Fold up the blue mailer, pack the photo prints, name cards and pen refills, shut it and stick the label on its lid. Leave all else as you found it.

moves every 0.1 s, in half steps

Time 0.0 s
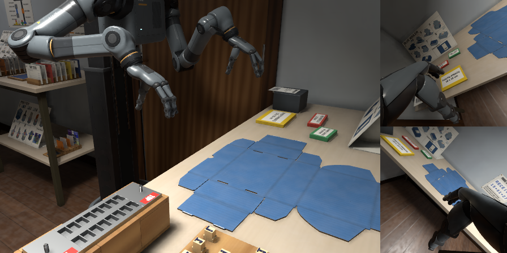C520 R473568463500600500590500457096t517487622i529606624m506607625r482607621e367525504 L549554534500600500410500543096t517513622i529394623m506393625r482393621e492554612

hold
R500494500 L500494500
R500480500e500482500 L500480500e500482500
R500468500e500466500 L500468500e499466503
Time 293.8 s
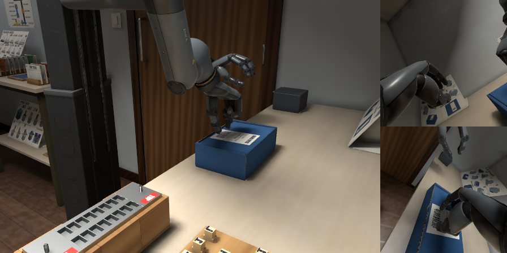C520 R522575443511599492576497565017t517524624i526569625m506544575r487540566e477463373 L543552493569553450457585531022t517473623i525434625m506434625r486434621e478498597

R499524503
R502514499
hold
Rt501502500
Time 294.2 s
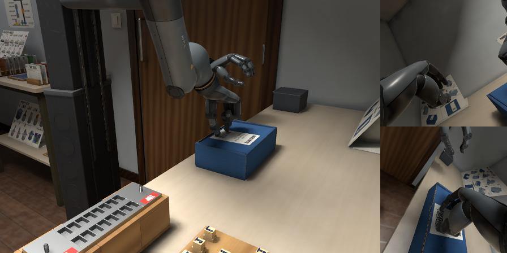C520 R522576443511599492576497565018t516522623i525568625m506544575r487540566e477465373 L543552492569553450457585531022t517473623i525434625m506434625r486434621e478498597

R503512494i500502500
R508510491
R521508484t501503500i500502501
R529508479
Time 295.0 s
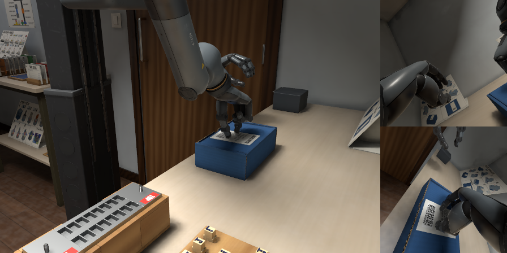C520 R529576439511599493576496565015t518525623i525568625m506544575r487540566e476465373 L543552493569553450457585531022t517473623i525434625m506434625r486434621e478498597

R532508475i500503500
R531508473
R531508473t498499501i500503501
R532508475t498498501
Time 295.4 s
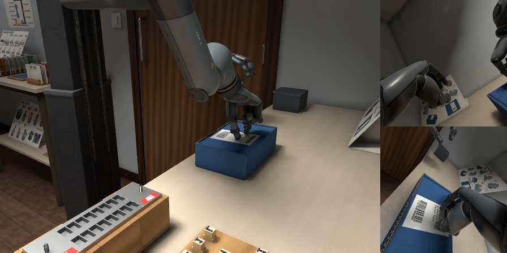C520 R534576435511599493576497565015t517525623i526570625m506544575r487540566e475466372 L543552493569553450457585531022t517473623i525434625m506434625r486434621e478498597

R532508475
R527510475
Rt498499500i500501500
R505500488
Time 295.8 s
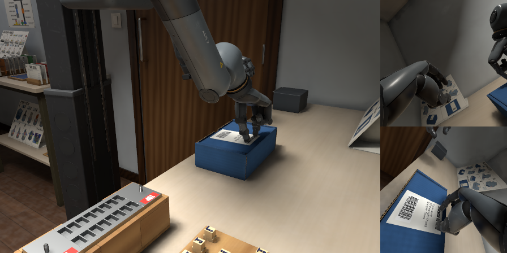C520 R540575432511599493576497565017t517524624i526570625m506544575r487540566e475467372 L543552493569553450457585531022t517473623i525434625m506434625r486434621e478498597

R490464487t498498500e497458490
R472430484t500499500e484422479
R442432471t501500500i500499500
R418452457
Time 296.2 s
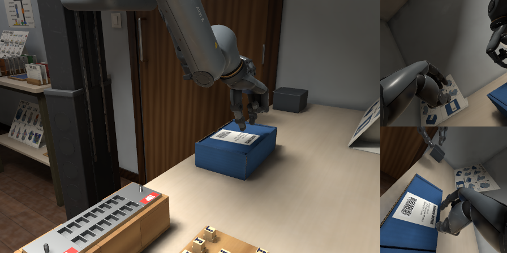C520 R534565427511599492576497565018t516523624i526571625m506544575r487540566e470455368 L544552492569553450457585531022t517473623i525434625m506434625r486434621e479498597

R410462448
R411466445
R412468447
R423472454
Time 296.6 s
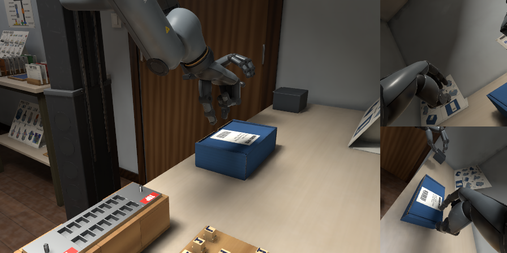C520 R517558417512599492576496565018t516523624i526570625m506544575r487540566e446449360 L543552492569553450457585531022t517473623i525434625m506434625r486434621e479498597

R454484476
hold
L501502502
hold
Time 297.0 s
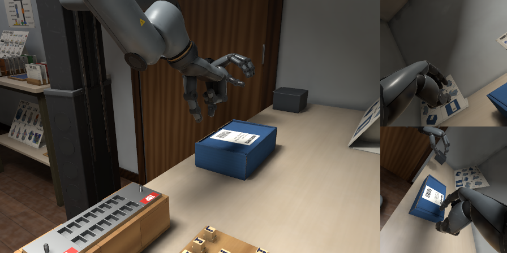C520 R509555413512599492576497565018t516523624i526570625m506544575r487540566e437447360 L543552492569553450457585531022t517473623i525434625m506434625r486434621e478498597

R502500499
Ri500499499 Lt500501500i500499500m500499500r500499500
R489490502t501495500i501505500 L500492504t500506500i501494500m500493500r499494500
R478480506t501489500i501511500 L503482512t500512500i501488500m500488500r499489500
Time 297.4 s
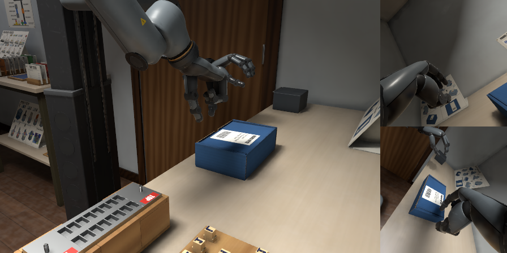C520 R508555413511599492576497565019t516522624i526570625m506544575r487540566e437447360 L544551493569553450457585531025t517474624i525432625m506432625r486432621e478498598

R472472507t500485499i501515500 L506478518t500516500i501484500m500484500r499488500
R470470508t500483500i502516500 L506476518t500517500i502483500m500483500r499486500
R469470506t500482500i502517500 L505476516t500518500i502483500m500483500r499483500
R469472506t500483499i501514500 L505476516t500518500i502483500m500483500r498480500
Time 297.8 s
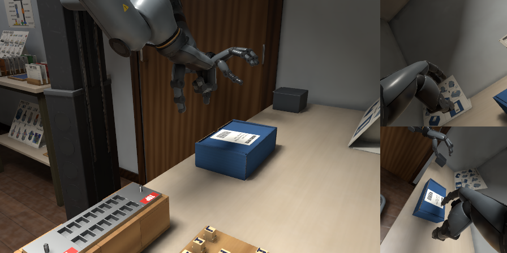C520 R503549414511599492576497565045t517505624i527588625m506544575r487540566e430441361 L545547496569553450457585531061t517492624i527414625m506414625r484417621e479492601

R470472508t500485497i501514498 L505478516t500517498i501487499m500483499r498482500
R473472509t500491498 L505478516t501512498i501491499m500487499r499490500
R480480505 L504484514i501493498r499493499
Re481498504
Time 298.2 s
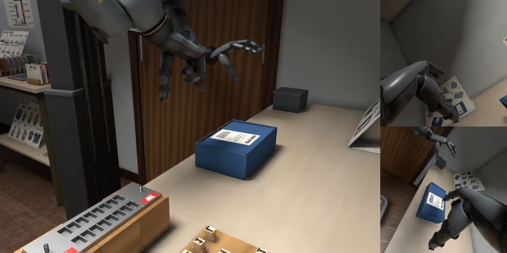C520 R496543416512599492576496565071t517487622i529604624m506544575r487540566e421438363 L546542500569553450457585531096t517512622i529396624m506393625r482396621e480487603

R497500499500500500500i500501500
R502502499 Lr500499500
hold
hold
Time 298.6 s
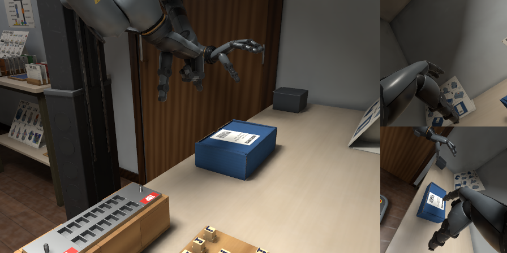C520 R496543416512599492576496565071t517487622i529606624m506544575r487540566e420438363 L546542500569553450457585531096t517513622i529394623m506393625r482393621e480486603

hold
hold
L497498502
L497498502
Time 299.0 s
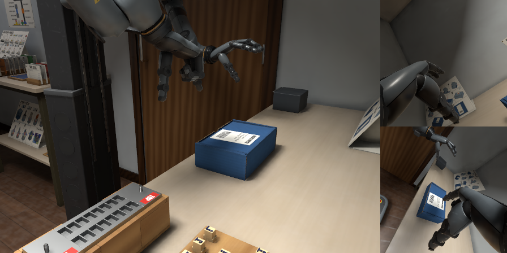C520 R496543416512599492576496565071t517487622i529606624m506544575r487540566e420438363 L545542500569553450457585531096t517513622i529394623m506393624r482393621e480486604

L498498501
hold
hold
hold
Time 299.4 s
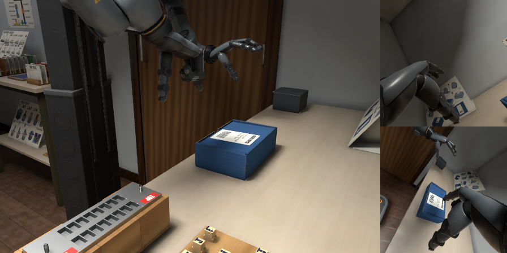C520 R496543416512599492576496565071t517487622i529606624m506544575r487540566e420438363 L545542500569553450457585531096t517513622i529394623m506393624r482393621e479486604

hold
hold
hold
hold
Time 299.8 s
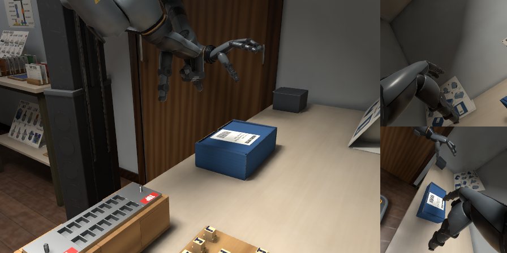C520 R496543416512599492576496565071t517487622i529606624m506544575r487540566e420438363 L545542500569553450457585531096t517513622i529394623m506393624r482393621e479486604

done
